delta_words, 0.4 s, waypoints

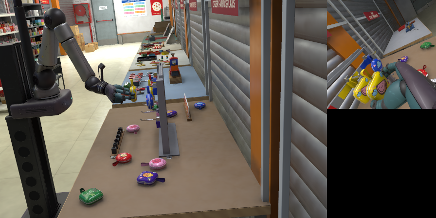R -179 375 1471, 97 26 1, 1 0 -100, 65, tips 15 7 124, 23 87 125, 6 87 125, -10 43 56, -22 41 51. Base. Camera 617, -3 30 95, 100 9 0

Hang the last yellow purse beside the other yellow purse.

R right 2 up 2 near 3 tipaway 0 close 15t501521498i499490500m500490499r500500500l501500501 B500500500
